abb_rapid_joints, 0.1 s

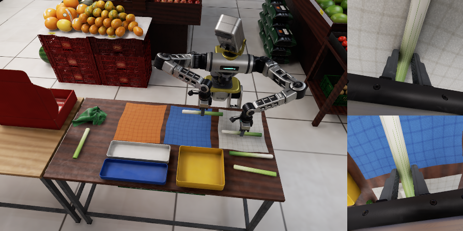R joints 121 43 -116 120 -72 76 -20, 367 -153 136, 0 0 -100, -100 1 0, 24. L joints 95 31 -109 106 -90 73 -16, 409 102 20, 0 0 -100, -100 1 0, 24. Torso joints 341. Base. Camera 1389 -234 1159, -69 -7 -72, -10 100 0
T_ROB_R: MoveAbsJ [121.4,42.8,-115.8,120.0,-71.8,76.1,-19.8], vmax, fine, tool0;
T_ROB_R: g_MoveTo 24.2;
T_ROB_L: MoveAbsJ [95.3,31.4,-109.0,106.1,-90.2,73.2,-16.4], vmax, fine, tool0;
T_ROB_L: g_MoveTo 24.2;
Set_torso [340.8];
Set_base [0.0,0.0,0.0];

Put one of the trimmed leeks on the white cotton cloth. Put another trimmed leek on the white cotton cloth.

T_ROB_R: MoveAbsJ [121.4,42.8,-115.8,120.0,-71.7,76.1,-19.8], vmax, fine, tool0;
T_ROB_R: g_MoveTo 14.3;
T_ROB_L: MoveAbsJ [95.4,31.4,-108.9,106.2,-90.1,73.3,-16.4], vmax, fine, tool0;
T_ROB_L: g_MoveTo 22.2;
Set_base [-0.2,0.0,0.0];
